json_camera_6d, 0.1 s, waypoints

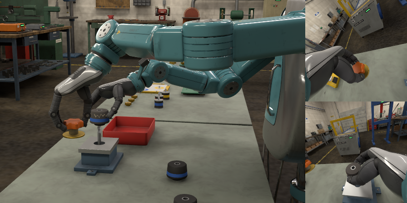R -149 33 1207, -28 76 -59, -94 -8 33, 47, tips 15 16 124, 21 78 125, 4 77 125. L -188 50 1002, -1 97 23, 88 -10 47, 37, tips 15 -20 124, 21 -71 125, 4 -71 126. Base. Camera 459, 1 -97 -23
{"right": {"position": [-0.149, 0.033, 1.207], "rotation": [-0.204, -0.642, -0.739, -0.940, -0.084, 0.332], "gripper": 0.047, "thumb": [0.015, 0.016, 0.124], "index": [0.021, 0.078, 0.125], "middle": [0.004, 0.077, 0.125]}, "left": {"position": [-0.188, 0.050, 1.002], "rotation": [-0.482, -0.204, 0.852, 0.876, -0.105, 0.470], "gripper": 0.037, "thumb": [0.015, -0.020, 0.124], "index": [0.021, -0.071, 0.125], "middle": [0.004, -0.071, 0.126]}, "base": [0.000, 0.000, 0.000]}

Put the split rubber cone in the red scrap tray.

{"right": {"position": [-0.129, -0.011, 1.268], "rotation": [-0.205, -0.644, -0.737, -0.940, -0.081, 0.332], "gripper": 0.033, "thumb": [0.016, 0.032, 0.122], "index": [0.020, 0.068, 0.124], "middle": [0.004, 0.072, 0.124]}, "left": {"position": [-0.188, 0.050, 1.002], "rotation": [-0.483, -0.206, 0.851, 0.876, -0.108, 0.470], "gripper": 0.022, "thumb": [0.016, -0.035, 0.121], "index": [0.020, -0.062, 0.123], "middle": [0.005, -0.066, 0.124]}, "base": [0.000, 0.000, 0.001]}
